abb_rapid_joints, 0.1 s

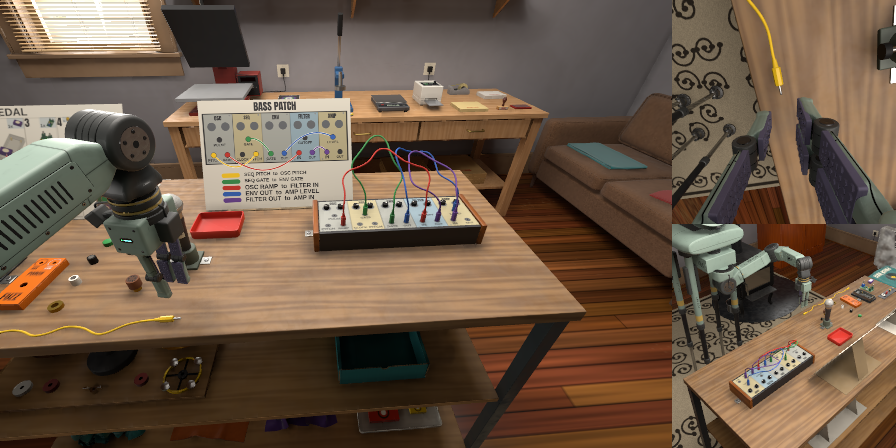R joints -85 107 75 102 72 101 -100, 628 252 951, -1 3 -100, 98 -19 -2, 23. Torso joints 590. Base. Head -4 36. Camera 243 -6 1336, 81 -6 -59, -7 -100 0
MoveAbsJ [-85.0,106.6,75.3,101.9,72.0,101.5,-99.6], vmax, fine, tool0;
g_MoveTo 23.2;
Set_torso [590.2];
Set_base [0.0,0.0,0.0];
Set_head [-4.0,36.0];

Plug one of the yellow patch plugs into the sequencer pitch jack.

MoveAbsJ [-87.0,104.4,76.7,96.4,70.5,101.4,-100.5], vmax, fine, tool0;
Set_base [0.2,-0.1,0.0];
